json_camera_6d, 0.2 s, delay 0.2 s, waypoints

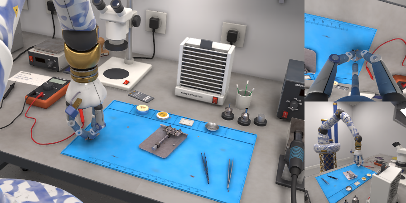R -150 72 892, -2 85 53, -76 -36 54, 20, tips 0 -8 147, 8 5 147, -32 19 147. Camera 543, 5 -87 -50
{"arm": {"position": [-0.150, 0.072, 0.892], "rotation": [-0.648, 0.392, -0.653, -0.761, -0.357, 0.541], "gripper": 0.020, "thumb": [0.000, -0.008, 0.147], "index": [0.008, 0.005, 0.147], "middle": [-0.032, 0.019, 0.147]}}

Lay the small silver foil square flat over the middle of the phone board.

{"arm": {"position": [-0.150, 0.061, 0.886], "rotation": [-0.654, 0.390, -0.649, -0.757, -0.361, 0.545], "gripper": 0.017, "thumb": [0.000, -0.006, 0.146], "index": [0.005, 0.003, 0.146], "middle": [-0.032, 0.019, 0.147]}}
